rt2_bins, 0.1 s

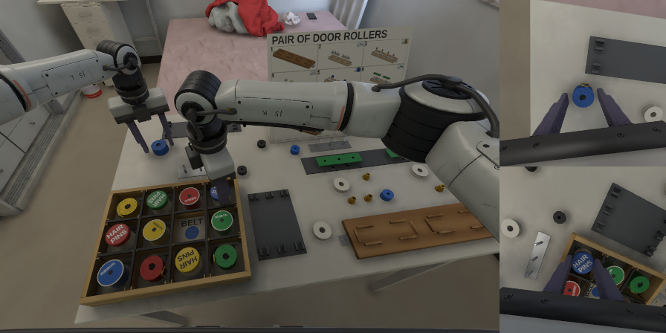R 429 73 57, 0 0 -100, -91 -42 0, 46. L 609 276 27, 0 0 -100, 42 -91 0, 62. Base. Head 0 52. Camera 145 0 511, 62 0 -79, 0 -100 0

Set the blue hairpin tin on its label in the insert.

0 128 128 128 128 128 128 131 128 128 128 128 128 128 170 128 128 128 128 128
